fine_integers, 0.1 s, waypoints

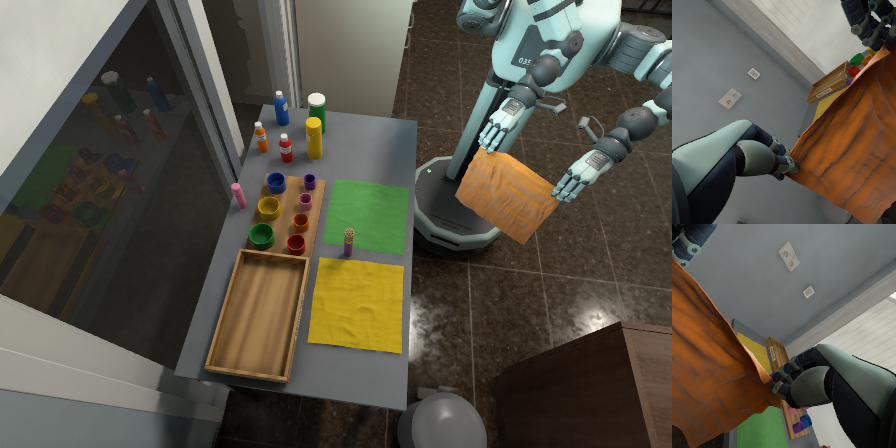R 495 -55 266, 32 -12 -94, 88 -33 35, 0, tips 13 37 103, 17 50 106, 3 47 104, -11 42 102. L 565 116 262, 30 -16 -94, -84 41 -34, 0, tips 12 -34 106, 16 -44 106, 2 -43 108, -10 -38 103. Base. Camera 1227 -164 971, -46 -19 -87, -40 92 1
49484,-5522,26594,23312,16167,2870,0,1310,3738,10300,1742,4951,10594,297,4650,10414,-1055,4184,10202,56468,11608,26243,-15502,24928,-4486,0,1193,-3356,10595,1566,-4395,10590,193,-4274,10762,-1046,-3805,10259,0,0,0

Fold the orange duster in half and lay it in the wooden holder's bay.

49413,-5674,26623,23312,16164,2889,0,1503,5169,9676,1668,3573,10072,334,4283,10238,-1056,4354,10203,56382,11547,26312,-15614,24914,-4473,59,1516,-6054,9581,1658,-2865,9999,382,-3240,10233,-1047,-3799,10259,2402,4185,-186
